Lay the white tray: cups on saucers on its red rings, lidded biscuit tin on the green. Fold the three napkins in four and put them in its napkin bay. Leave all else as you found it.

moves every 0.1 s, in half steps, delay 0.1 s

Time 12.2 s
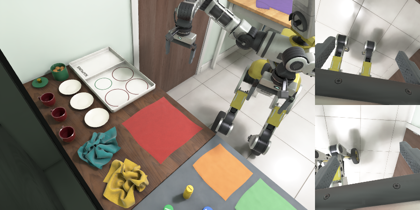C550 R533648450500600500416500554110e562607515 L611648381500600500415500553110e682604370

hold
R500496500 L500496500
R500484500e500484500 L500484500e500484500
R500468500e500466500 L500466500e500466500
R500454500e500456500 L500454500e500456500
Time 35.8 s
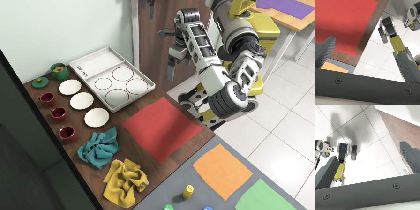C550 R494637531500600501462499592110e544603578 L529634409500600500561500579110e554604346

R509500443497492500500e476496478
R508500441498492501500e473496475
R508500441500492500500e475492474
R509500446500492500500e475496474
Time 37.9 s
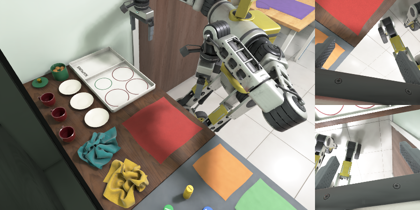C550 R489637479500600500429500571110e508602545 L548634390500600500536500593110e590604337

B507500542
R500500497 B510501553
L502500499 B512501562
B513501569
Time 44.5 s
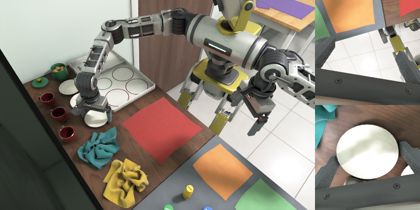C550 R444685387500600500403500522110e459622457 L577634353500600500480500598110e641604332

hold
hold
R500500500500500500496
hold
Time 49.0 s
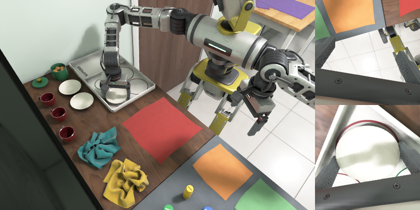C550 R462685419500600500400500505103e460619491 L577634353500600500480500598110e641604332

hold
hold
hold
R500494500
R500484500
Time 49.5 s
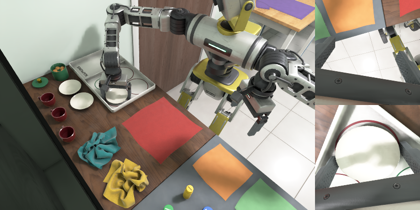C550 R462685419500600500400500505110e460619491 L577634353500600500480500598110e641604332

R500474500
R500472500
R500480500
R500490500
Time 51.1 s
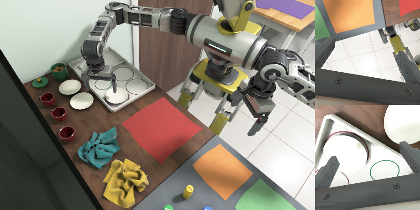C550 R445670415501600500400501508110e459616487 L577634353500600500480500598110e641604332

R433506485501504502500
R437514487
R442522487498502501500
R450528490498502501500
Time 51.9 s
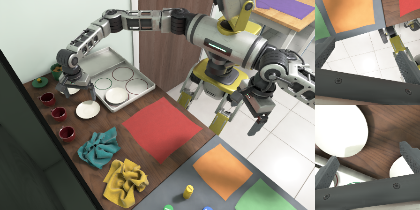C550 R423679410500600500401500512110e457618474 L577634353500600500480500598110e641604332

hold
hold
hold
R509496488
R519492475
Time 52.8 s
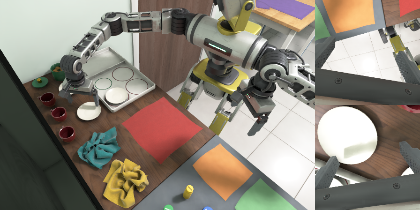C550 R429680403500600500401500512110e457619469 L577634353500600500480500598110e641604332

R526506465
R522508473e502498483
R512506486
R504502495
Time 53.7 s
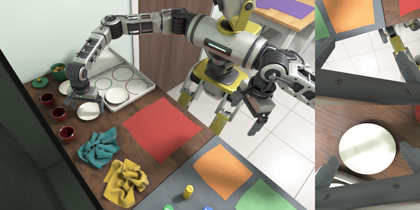C550 R434681396500600500401500512110e458620463 L577634353500600500480500598110e641604332

R500518500
R501518502
R501514502
hold
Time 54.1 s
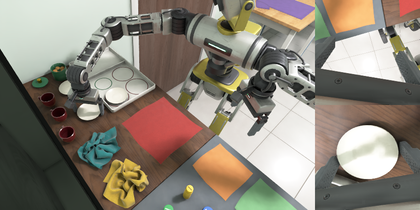C550 R434685396500600500401500512110e458621463 L577634353500600500480500598110e641604332

hold
R500500500500502500496
hold
R500500500500500500496
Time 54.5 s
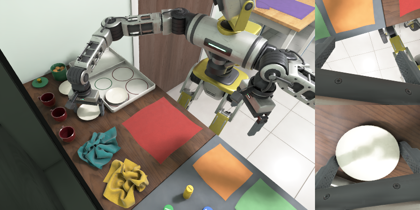C550 R434686396500600500401500512106e458622463 L577634353500600500480500598110e641604332

hold
R500500500499500498496
hold
R500500500500500500500
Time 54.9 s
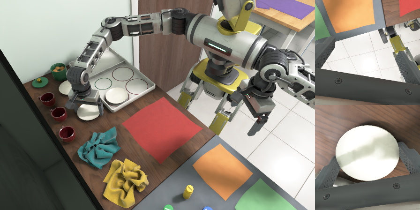C550 R434686396500600500401500512101e458622463 L577634353500600500480500598110e641604332

hold
R500500500500500500496
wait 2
R500488500
R499476498
R499470498
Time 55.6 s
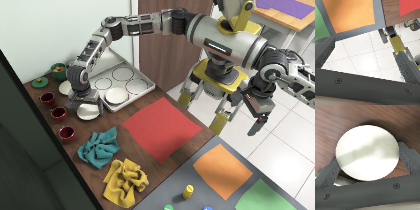C550 R434684396500600500401500512100e458622464 L577634353500600500480500598110e641604332

R500470500
R506470505
R514472512500498500500
R523474520
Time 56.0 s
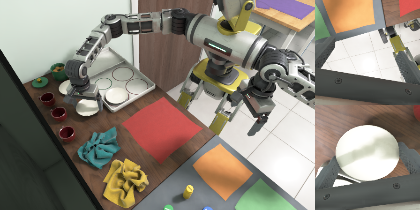C550 R435678396500600500401500512100e458619465 L577634353500600500480500598110e641604332

R531478527
R538484534500498500500
R544486537e500490543
R548490539502498499500e502490546
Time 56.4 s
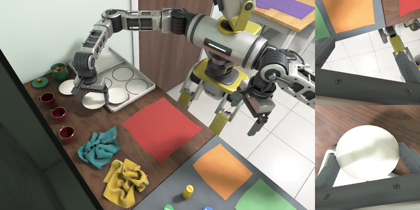C550 R442674403500600499401500511100e457618473 L577634353500600500480500598110e641604332

R550492542e504490548
R553494543500498500500
R554494544
R555496546502498499500
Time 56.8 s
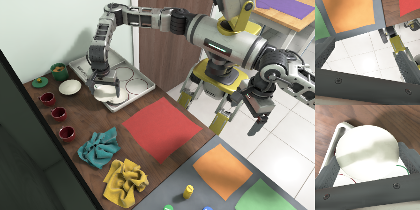C550 R453672412499600499400499509100e458616483 L577634353500600500480500598110e641604332

R556500547
R555502546502498499500
R554502547
R552504545499498498500
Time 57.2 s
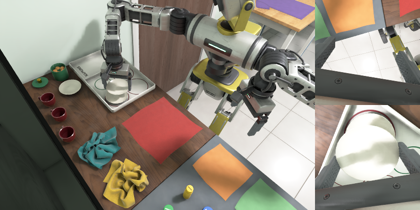C550 R465672422499600500400499508100e460616493 L577634353500600500480500598110e641604332

R550506542499496498500
R548506539
R546508538
R542510536
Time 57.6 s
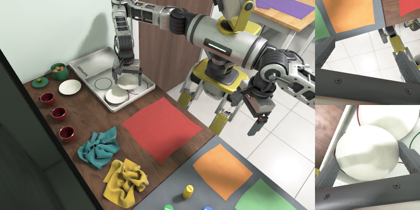C550 R476673432500600499400500506100e464616502 L577634353500600500480500598110e641604332

R537512532502498499500
R529516525
R521518517
R512512509
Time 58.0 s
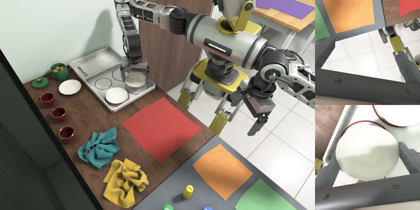C550 R484676438500600500400500505100e467616508 L577634353500600500480500598110e641604332

hold
R500500500
hold
R500500500
R500506500
R500512500
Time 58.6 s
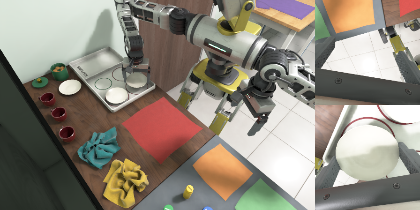C550 R485678439500600500400500505100e467616509 L577634353500600500480500598110e641604332

R500518500
R500518500
R500518500
R500514500
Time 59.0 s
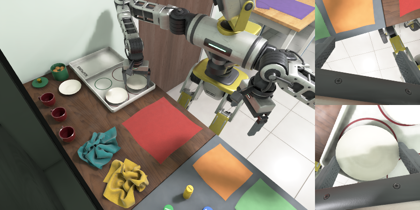C550 R485681439500600500400500505100e467617508 L577634353500600500480500598110e641604332

R500510500
R500508500
R500508500
R500506500
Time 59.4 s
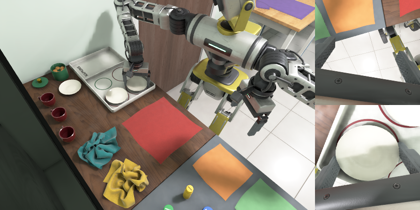C550 R485684439500600500400500505100e467617508 L577634353500600500480500598110e641604332

hold
hold
R500502500500500500510
hold
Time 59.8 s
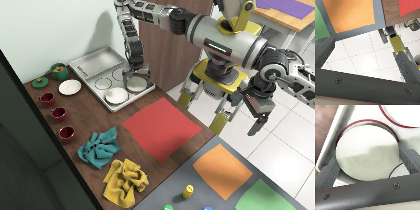C550 R485685439500600500400500505100e467617508 L577634353500600500480500598110e641604332

hold
hold
R500494500
R500484500
R500476500
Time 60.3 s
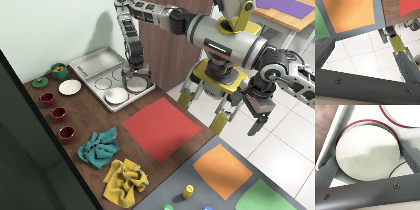C550 R485684439500600500400500505110e467617508 L577634353500600500480500598110e641604332

R500474500
R500480500
hold
R500498500
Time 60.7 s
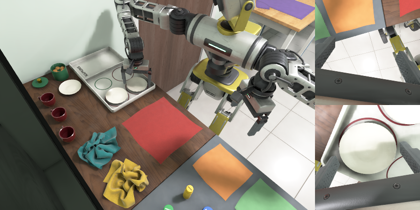C550 R485679439500600500400500505110e467617509 L577634353500600500480500598110e641604332

hold
hold
R483486498
R465474497500502500500
R452474496500504500500
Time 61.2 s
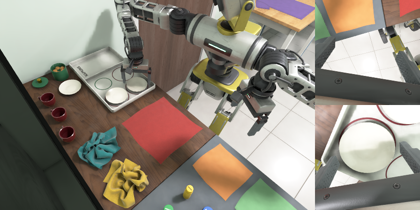C550 R483678439500600500400500505110e467616509 L577634353500600500480500598110e641604332

R442478497500506500500
R434480495500506500500
R431482495500504500500
R425486494498506501500
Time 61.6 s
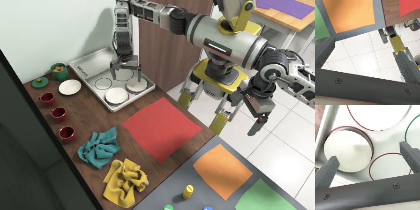C550 R471673438500600500400500509110e468615510 L577634353500600500480500598110e641604332

R421488492498506501500
R417490493501506502500
R417492493501506502500
R414494493500506500500e486494475
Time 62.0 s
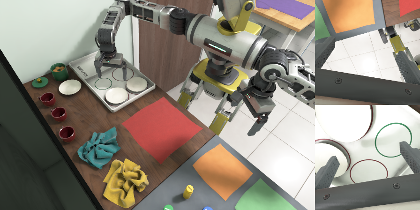C550 R454670436500600500401500514110e466615507 L577634353500600500480500598110e641604332

R414496493500506500500e484494472
R414500493500506503500e484500469
R415502494500508503500e483502465
R417504493
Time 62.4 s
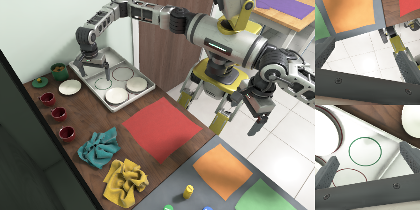C550 R435669435501600500402501518110e463615501 L577634353500600500480500598110e641604332

R420508494500506500500
R422514494501506502500
R428518495500506503500
R436526496500506503500
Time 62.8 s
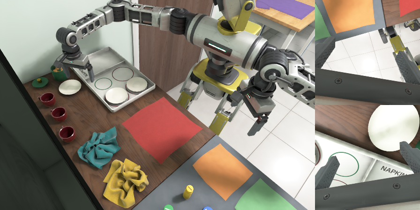C550 R417671433501600500403501523110e460615491 L577634353500600500480500598110e641604332

R445532497501506502500
R459538496
R475540497500504500500
R487526500
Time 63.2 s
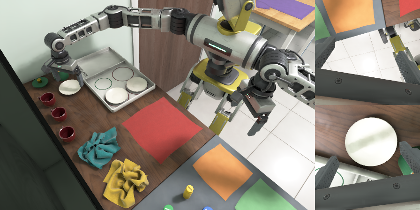C550 R405677432500600500403500526110e458618481 L577634353500600500480500598110e641604332

R497510500
hold
hold
R500506500
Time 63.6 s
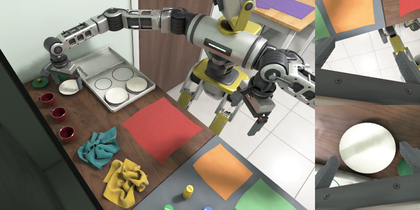C550 R404681432500600500404500528110e458619479 L577634353500600500480500598110e641604332

R500512500
R500518500
R500518500
R501518502
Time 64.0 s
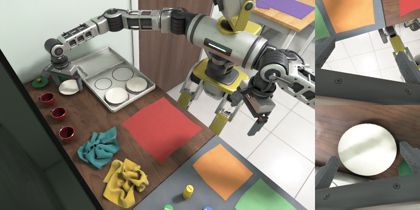C550 R404683432500600500404500528110e458620479 L577634353500600500480500598110e641604332

R502514499
R502508499
hold
hold
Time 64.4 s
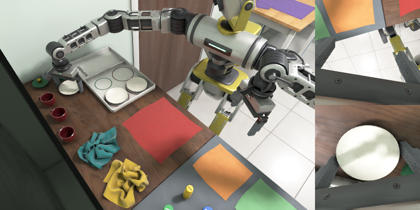C550 R404686432500600500404500528110e458621479 L577634353500600500480500598110e641604332

R498500501500500500496
hold
R500500500
R502500499500500500496
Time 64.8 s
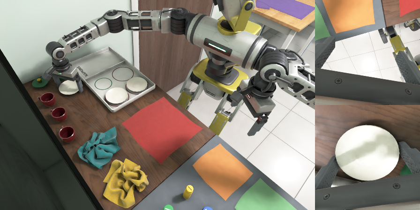C550 R404686432500600500404500528106e458621479 L577634353500600500480500598110e641604332

hold
R500500500500500500496
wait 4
R500488500
R500476500
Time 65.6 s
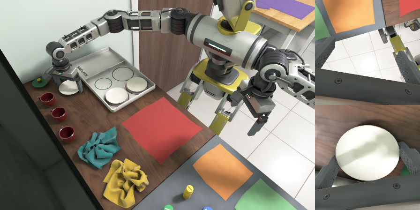C550 R404686432500600500404500528103e458621479 L577634353500600500480500598110e641604332

R500470500
R502470499
R507470502500498500500
R516470508e502480526
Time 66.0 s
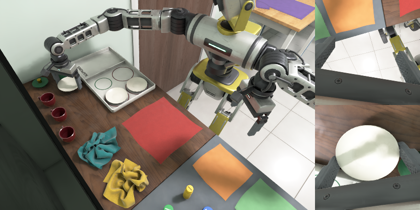C550 R404680432500600500404500527103e458619480 L577634353500600500480500598110e641604332

R528474514500496500500
R537478519500496500500
R547482522500494500500
R552486525500494500500
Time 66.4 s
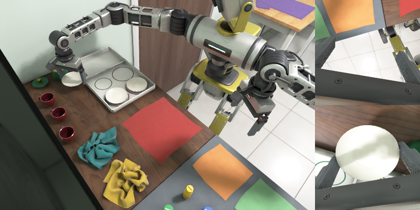C550 R411674435499600500403499524103e459616488 L577634353500600500479500598110e641604332

R556490527499494498500
R560492529500494497500
R563494530502494499500
R563496530500494500500
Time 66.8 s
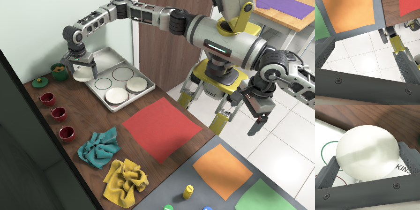C550 R424672442500600500402500520103e463616500 L577634353500600500480500598110e641604331

R564498531499494498500
R567498532499494498500
R567500532502492499500
R564502531502492499500
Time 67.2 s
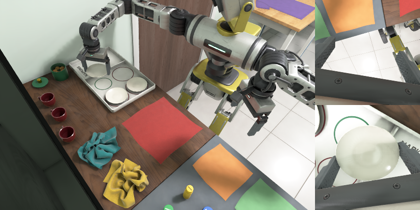C550 R438672449499600499401499515103e469615512 L577634353500600500480500598110e641604331

R563504530499494498500
R560506529499494498500
R557508529502494499500
R555508526502494499500
